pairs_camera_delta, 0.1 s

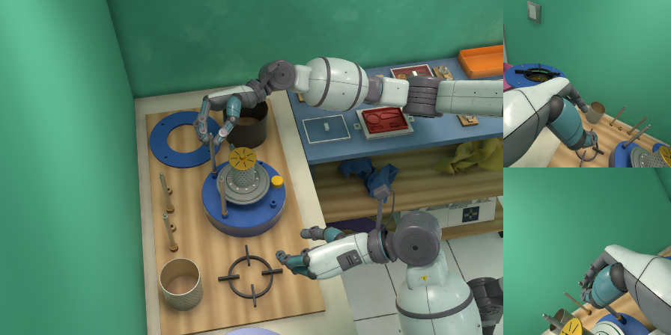R -100 -75 1315, -24 91 -34, -97 -21 13, 6, tips 22 44 153, 30 69 154, 5 70 154. L 91 161 1084, -52 -6 85, 73 -56 40, 31, tips 21 -23 153, 22 -94 155, 9 -55 93. Base. Camera 2049, -1 -59 -81

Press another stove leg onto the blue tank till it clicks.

R: position x=+0 y=+4 z=+5 grip=-6 thumb thumb_x=+3 thumb_y=+33 thumb_z=-14 index index_x=-1 index_y=-23 index_z=-10 middle middle_x=+1 middle_y=-11 middle_z=-5 | L: position x=+0 y=+0 z=+0 grip=-1 thumb thumb_x=+0 thumb_y=+0 thumb_z=+0 index index_x=+0 index_y=+0 index_z=+0 middle middle_x=+0 middle_y=+0 middle_z=+0 | base forward=+0 left=+0 turn_left=+0.0
